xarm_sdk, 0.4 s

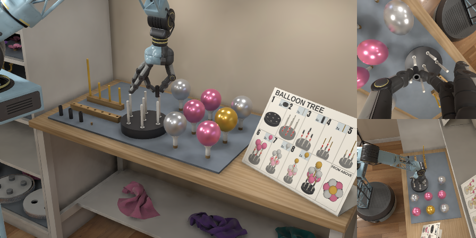R 713 -68 210, -6 5 -100, -77 64 7, 9, tips 0 -18 175, 30 103 173, 0 15 177, -30 94 176. Camera -535 -1323 910, 67 61 -43, 68 -74 0
arm.set_servo_cartesian([712.8, -67.7, 209.8, 175.9, 0.0, -129.6])
arm.set_gripper_position(53)
arm.move_thumb(0.0, -18.2, 174.9)
arm.move_index(30.3, 103.2, 173.3)
arm.move_middle(0.0, 14.6, 176.9)
arm.move_ring(-30.3, 94.5, 176.1)

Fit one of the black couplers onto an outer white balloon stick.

arm.set_servo_cartesian([712.4, -67.5, 185.6, 176.4, -0.1, -129.6])
arm.set_gripper_position(0)
arm.move_thumb(0.0, 1.3, 166.3)
arm.move_index(30.3, 108.4, 169.8)
arm.move_middle(0.0, -14.5, 162.2)
arm.move_ring(-30.3, 94.4, 176.1)
